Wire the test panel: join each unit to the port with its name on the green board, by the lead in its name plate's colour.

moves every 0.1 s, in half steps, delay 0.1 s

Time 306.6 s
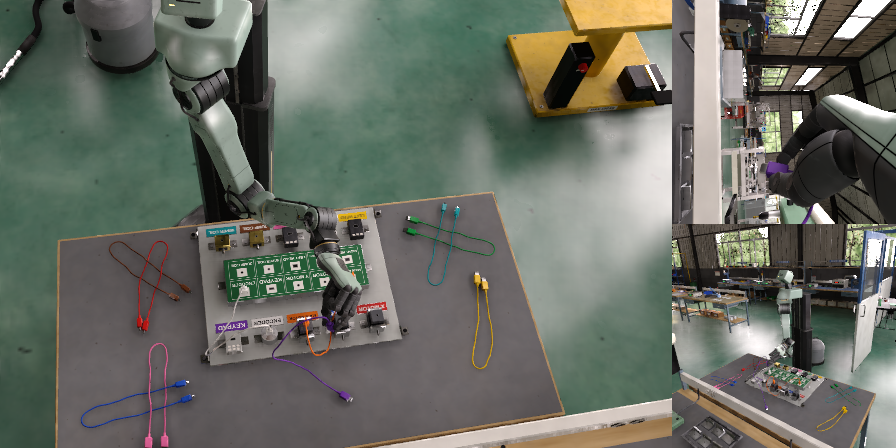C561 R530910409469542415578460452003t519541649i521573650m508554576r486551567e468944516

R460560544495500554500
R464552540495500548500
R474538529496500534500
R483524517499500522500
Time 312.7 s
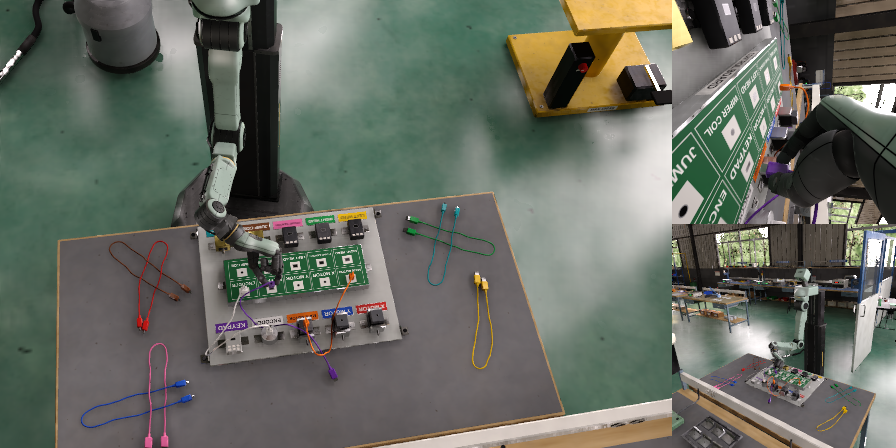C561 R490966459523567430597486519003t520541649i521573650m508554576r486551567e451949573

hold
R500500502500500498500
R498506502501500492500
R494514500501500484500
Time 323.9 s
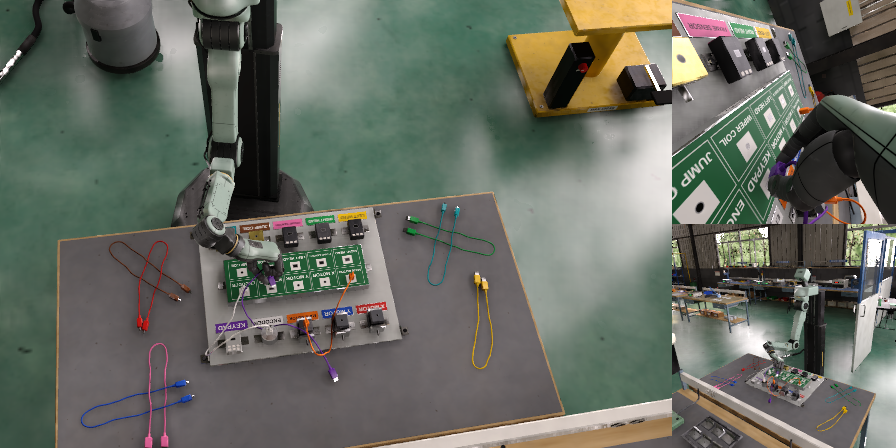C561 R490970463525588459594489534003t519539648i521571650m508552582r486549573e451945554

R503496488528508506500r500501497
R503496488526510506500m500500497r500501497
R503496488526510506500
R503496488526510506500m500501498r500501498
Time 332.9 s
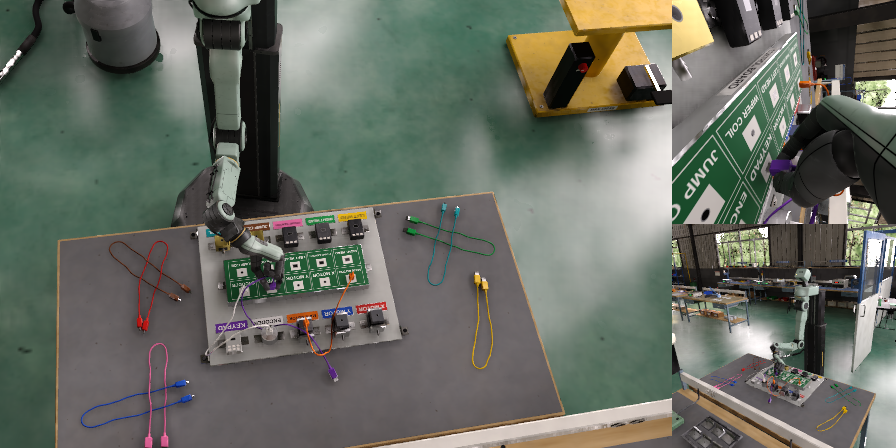C561 R490973459514572432599497516000t515545647i521574651m509554576r486551568e452949572

R490518497
R490518497
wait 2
R490520497t509533485i509457479
R488520497t509534485
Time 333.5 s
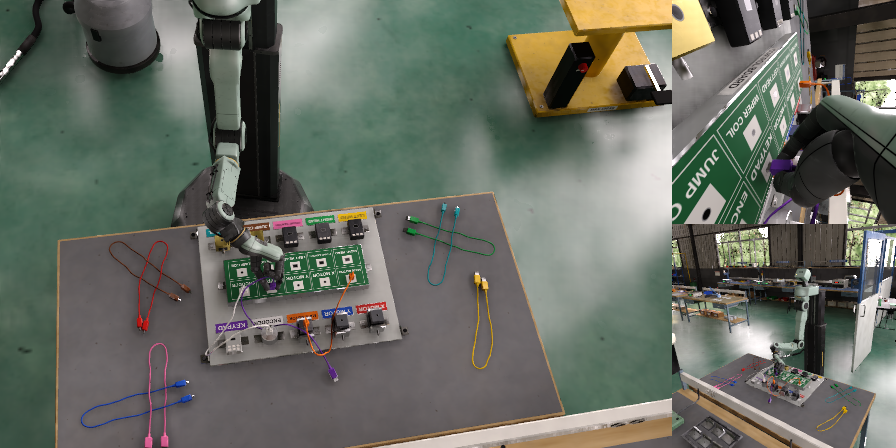C561 R490973459514572432599497516000t515545647i521575651m509554576r486551568e452949572

R488522495
R488522493i509456479
R488522495
R488520497502502504500
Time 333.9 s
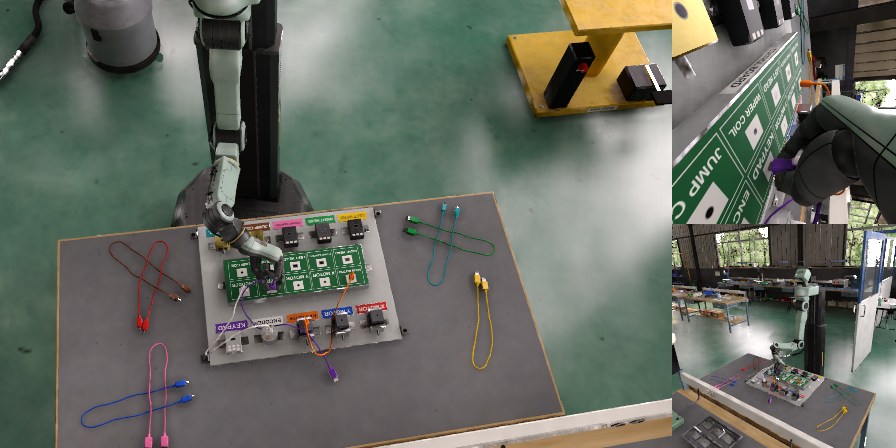C561 R490973459514572432599496516000t514547647i520576652m509554576r486551568e452949572

hold
R490520497
hold
hold
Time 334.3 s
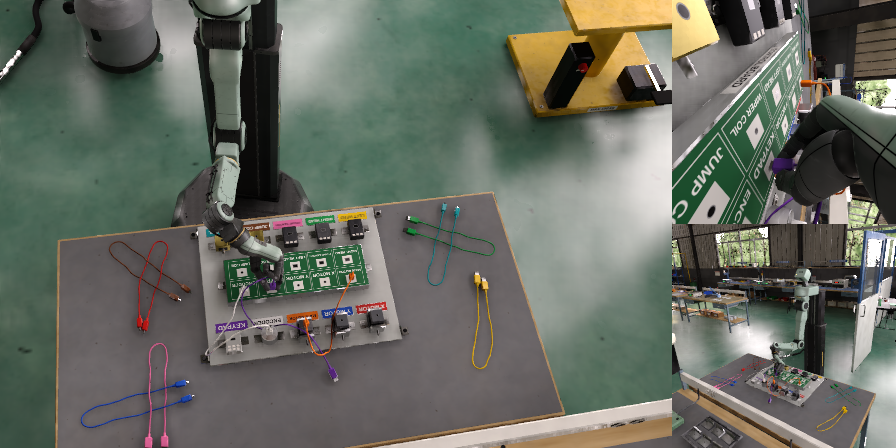C561 R490973459513572431599497516000t513548646i520577652m509554576r486551568e452949573

R488520497
R488522497
R488524495
hold
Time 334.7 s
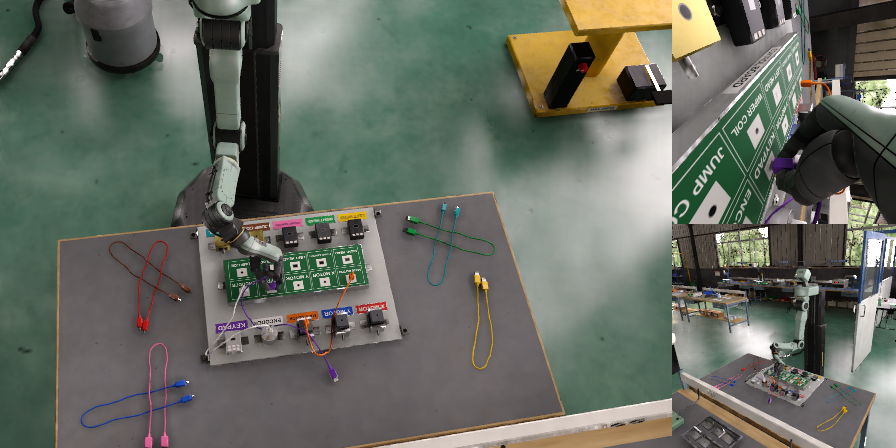C561 R490973459513571431599497516000t513549646i520577652m509554576r486551568e452949573

R488524495
R488524497
R488522497
hold
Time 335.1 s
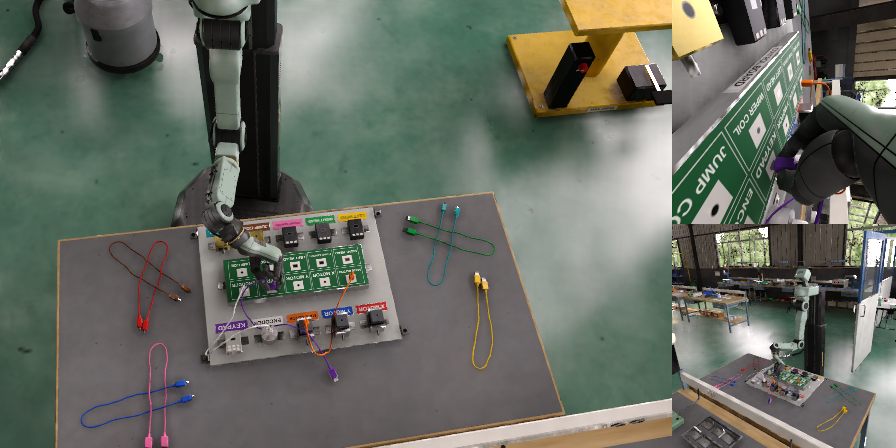C561 R489974459514571431599497516000t512550646i520578652m509554576r486551568e452949573

hold
R486522497
R486524499
R486524497
R486526495
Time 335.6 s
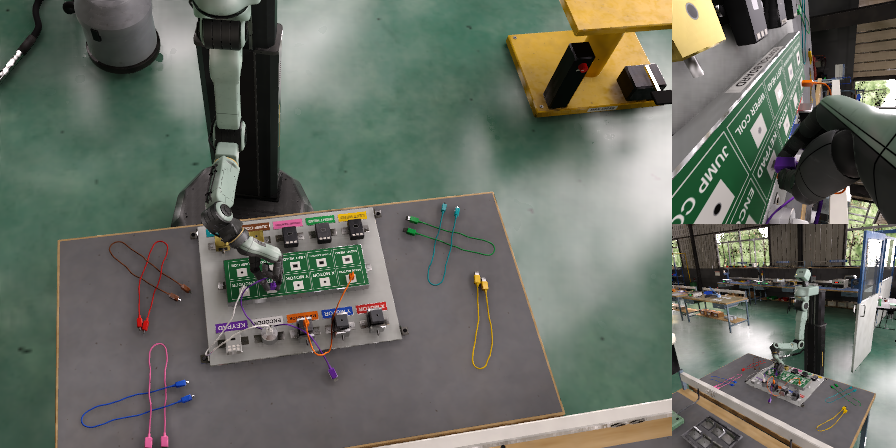C561 R489974459514571431599496516000t512551645i520579652m509554576r486551568e452949573

hold
hold
R488524495
hold
hold
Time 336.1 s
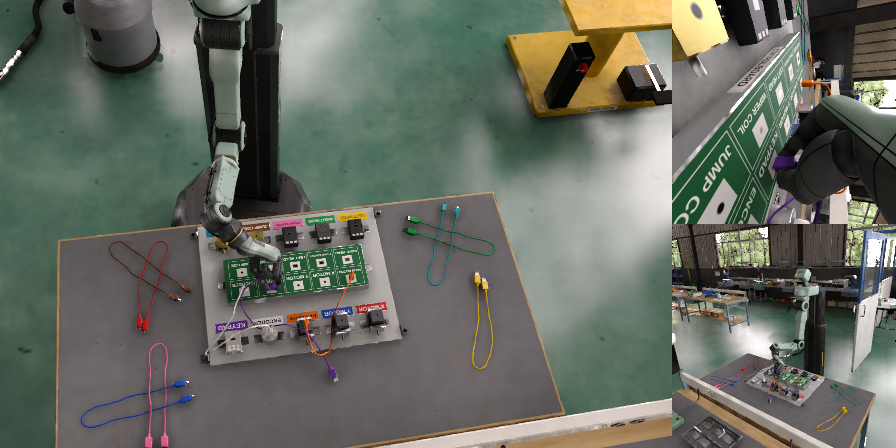C561 R489974459515571431599496516000t513551646i520580652m509554576r486551568e452949573

R488524497504500506500
R486526497504498506500
R488526495502498506500
R488526493504498506500i510449477
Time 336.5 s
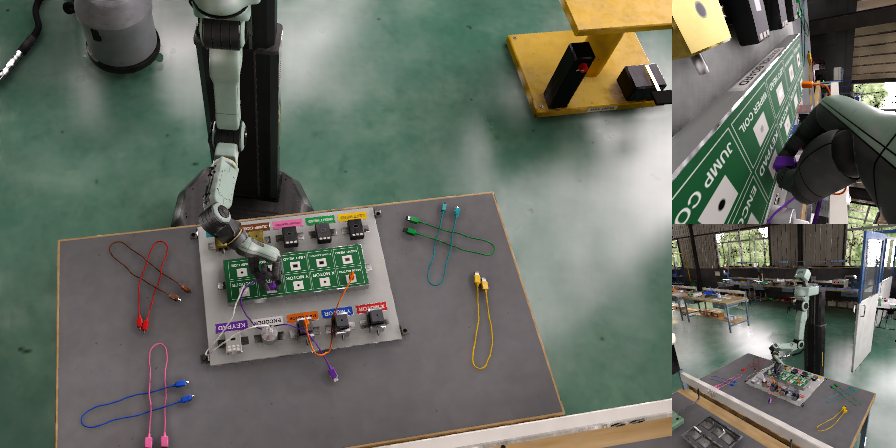C561 R489974459516571431598496518000t513551646i520581652m509554576r486551568e452949572

R488526493504498506500
hold
R488528495504500506500
hold
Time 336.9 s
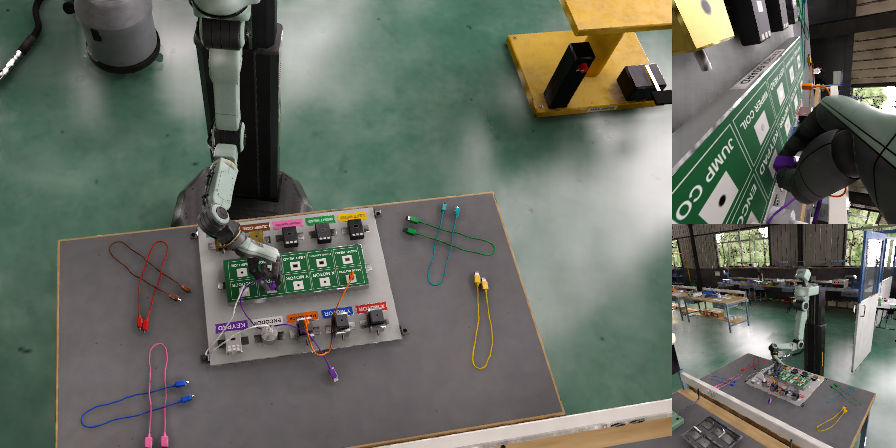C561 R488974459517571432598495520000t514551646i520581652m509554576r486551568e452949571

hold
R490514495t505514494i504473492
R490502497t499500500i500499500
R494494498504502504500t500499500i500501500
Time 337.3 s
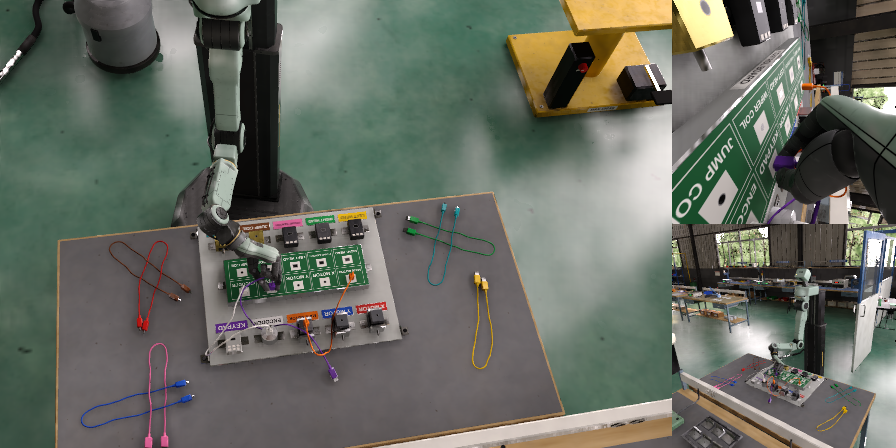C561 R488974459517572433598496520000t514551646i520581652m509554576r486551568e452949571

R500486500504502500500
R508480503504502496500t500499500i500498500
R512478505504500496500t500499500i500499500
R512478505504500496500t500495500i500503499m500500501r500500501
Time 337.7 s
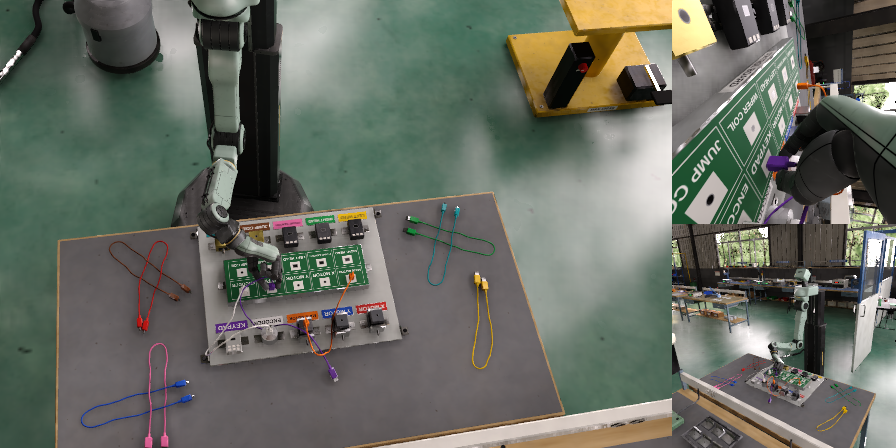C561 R489971459517574435598494519001t514549646i519584653m509554576r486551568e452949570

R512480503504500494500t503488501i500500498m500501504r500498505
R508490503504500496500t505487502i501497498m500498508r500499506
Rt504491502i500495499m500499505r500499506
Ri500495499m499499507r500499506
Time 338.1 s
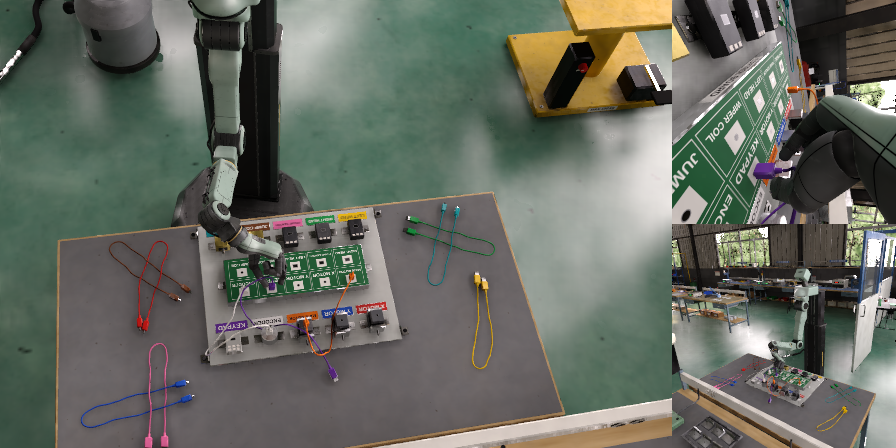C561 R491968460519575437598491519012t517536648i520582651m509553582r486550573e452949569

Rt501499501m499500506r500499505
R498500500t501501501i500497500m499500506r500499504
R496502502t501505500i501495500m500500503
R496502502t501506500i501495500
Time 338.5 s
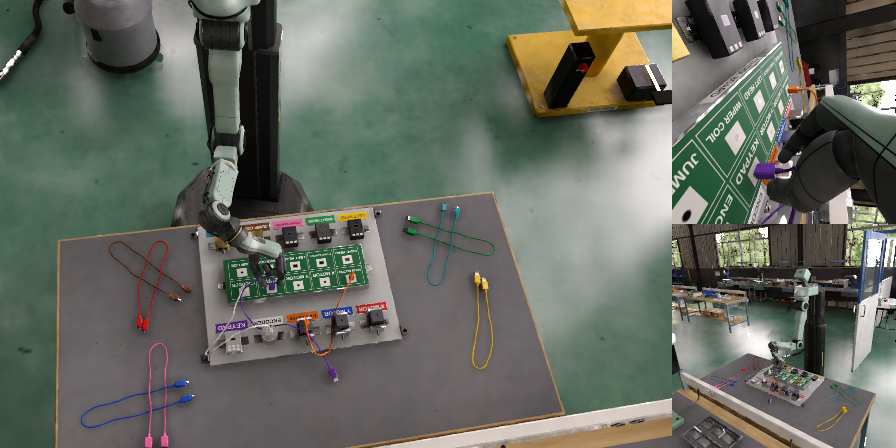C561 R491968460519575437598491519011t519535649i520578650m508553589r486549579e452948569

Rt501506500i501494500
Rt500504500i500495500
Rt500505500i500497500
Rt500505500i500500499
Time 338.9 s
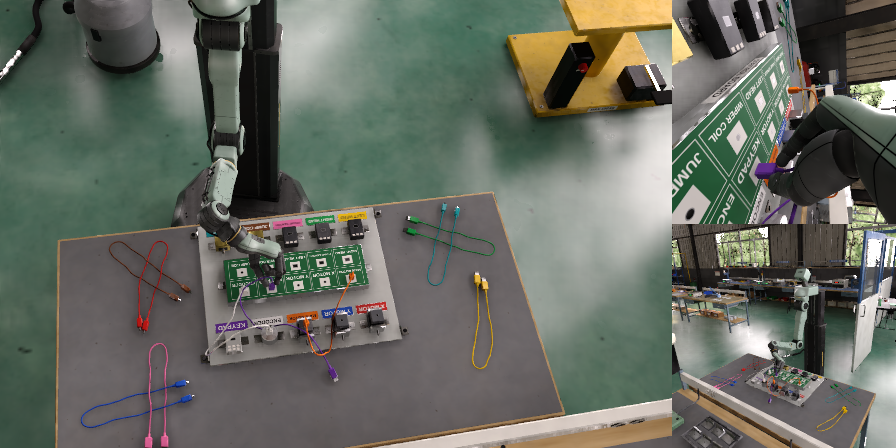C561 R490968460519575437598491519001t520542649i521572651m508552590r486548580e452949569

Rt500503499i501495499
Rt500505498i501491498m500500497r500500498
Ri501492498m500499496r500500496
Rt500505498i501492498
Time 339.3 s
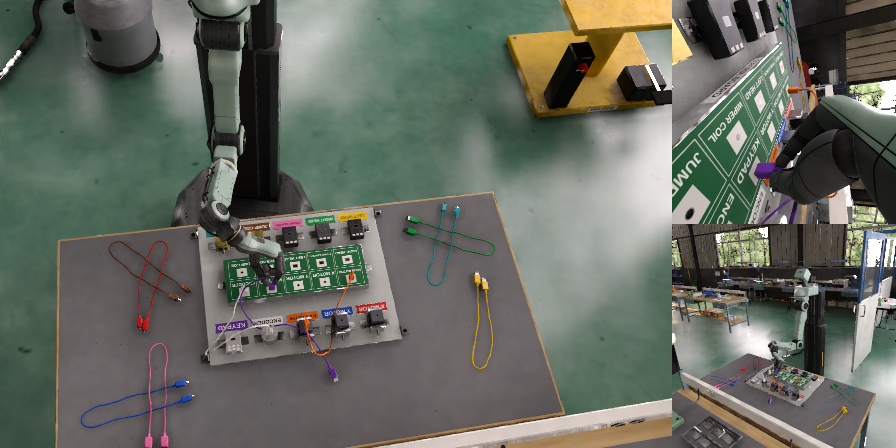C561 R490968460519575437598491519000t519545648i521569650m508553588r486549578e452949569

Rt501505498m500500496r500500497
Rt501505498i501494498r500501497
Rt501506499i501493498m500500497r500501497
Rt501507498i501492497m500500497r500501497
Rt502508498i502491497
Rt502509497i502490496m500501497r500501498
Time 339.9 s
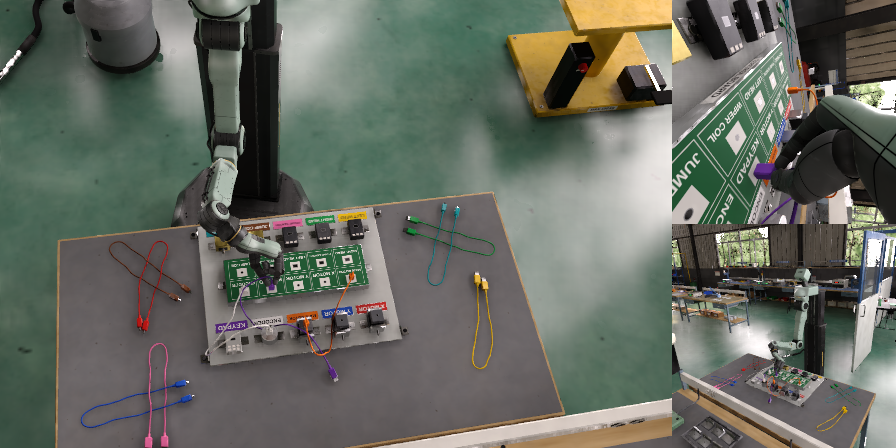C561 R490968460519575437598491519000t519547648i522567650m508552582r486550572e452949569

Rt502510497i502489496m500501497r500501498
R498504500i502488496m500501497r500501498
R498504498t502511496i502487495m500499500r500499500
R500506496t502512496i502486495m500499502r500499502
R500510494t502513495i502485494m500499503r500499503
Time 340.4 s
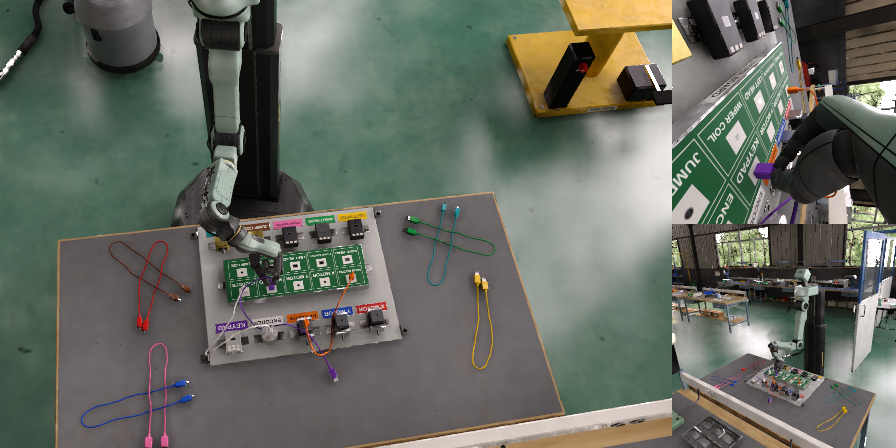C561 R490968460519575437598491519000t519547647i522566649m508553579r486550570e452949569

R498514496t502514495i503484494m500500503
R498516498t503515495
R496520498t503516494i503482493
R496522498
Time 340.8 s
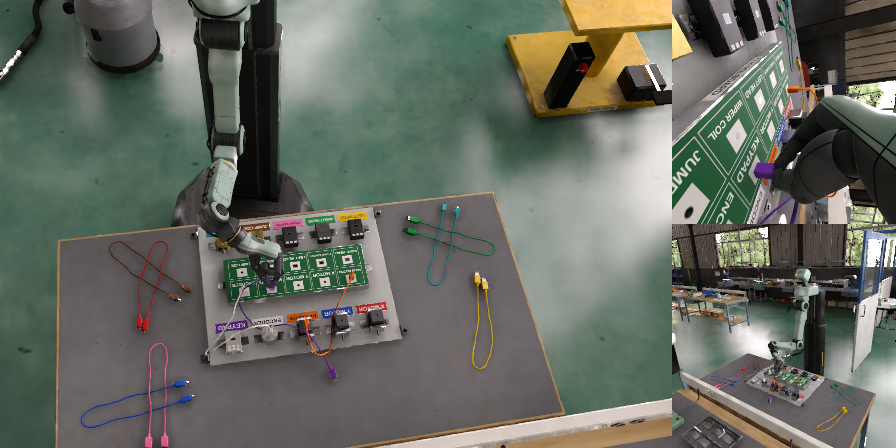C561 R490968459520575436598490519000t519548647i522566649m508553582r486550573e452948568

R496526498t503518493i503480492
hold
Rt504519493i504478491
Rt504520492i504477490m500500499
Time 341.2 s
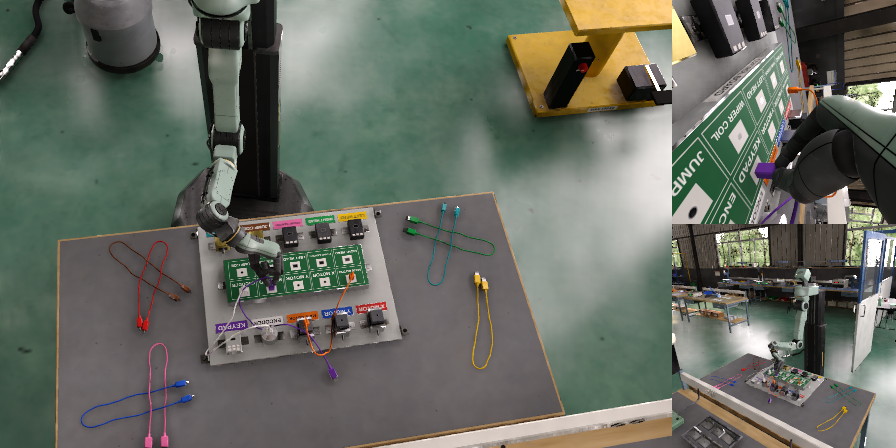C561 R490968460520574436598490519000t518549647i522567650m508553582r486550573e452948569

hold
Rt503522491i503475489r500500499
hold
Rt500523489i499476488
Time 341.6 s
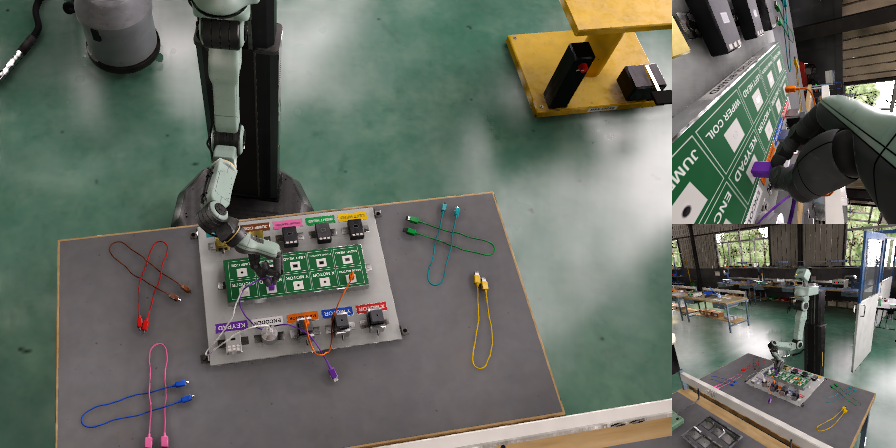C561 R490967459521574436598489519000t522549647i528565650m508553581r486550573e452948568

R498522494t503520491i502479490r500500501
R499508492t503505497i501493496m500500503r500499503
R499502492t502488501i498509500m500501505r500499506
Rt501483502i497515501m500500507r500499506
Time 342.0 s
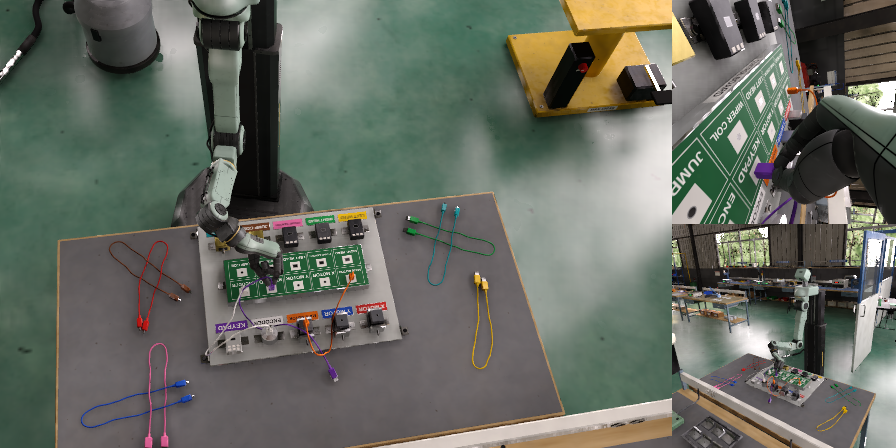C561 R490968460520575437598490519000t519548647i523566649m508552583r486549574e451949569

Rt501481503i497516502m500500503r500500505
Rt500490501i498512501m500500502
R500498500t500497500i500503500m500500502r500500501
Ri500499500
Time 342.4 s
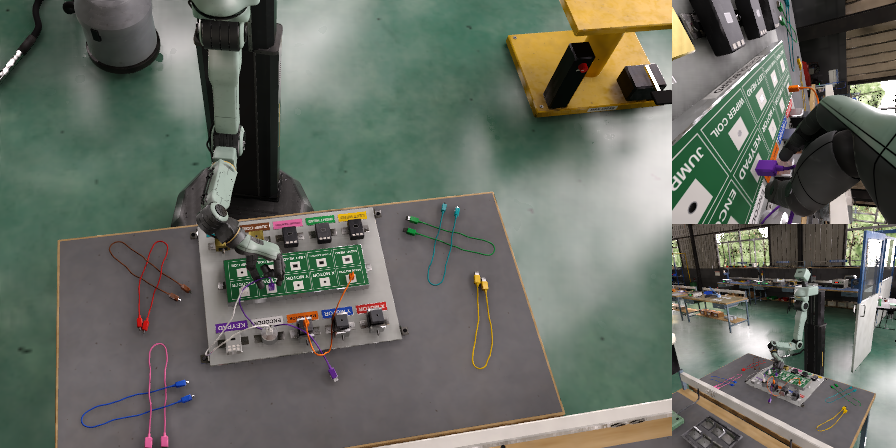C561 R490968459519575437598491519018t520531649i520583650m508553588r486549580e452948568

hold
R498498504t500501500
R497492512i500499500
R496484522
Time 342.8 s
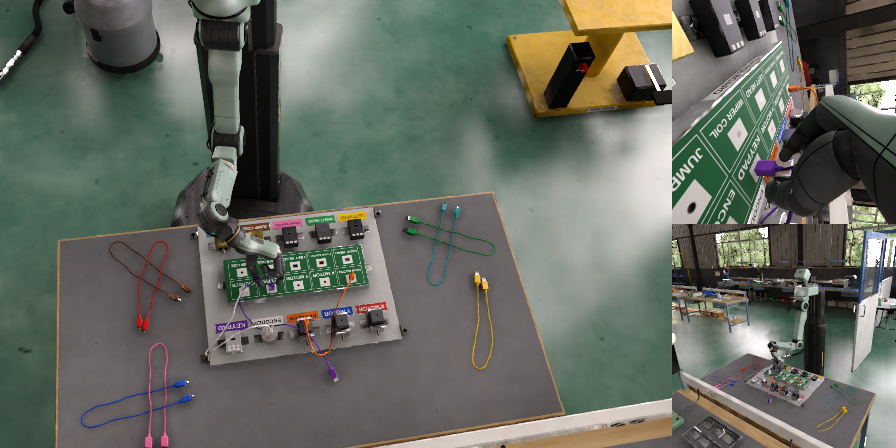C561 R489968460519575437598491519016t520531649i520581650m508553590r486548580e452948568

R498472528
R507462517500500502500
R521452490500500504500
R537446459500500504500
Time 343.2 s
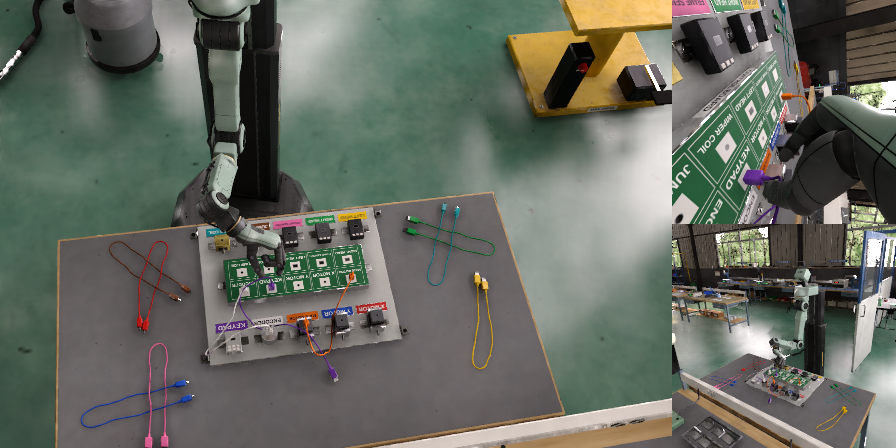C561 R490962464518575437598492519016t520532649i520581650m508553590r486548580e452949571

R551442432498500506500
R558444420497500508500
R558448420497500508500
R549462431498500506500
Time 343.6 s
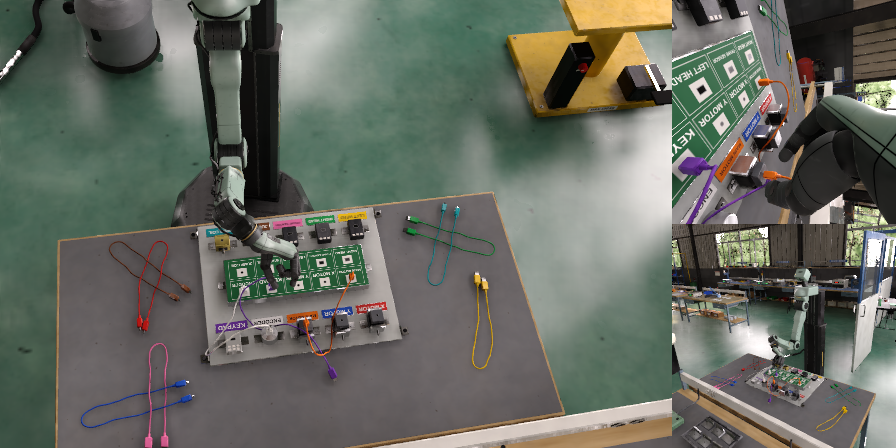C561 R500950451515575436598497518016t520532649i520581650m508553590r486548580e455944554

R536478451
R520490471500500502500
R507496488
hold
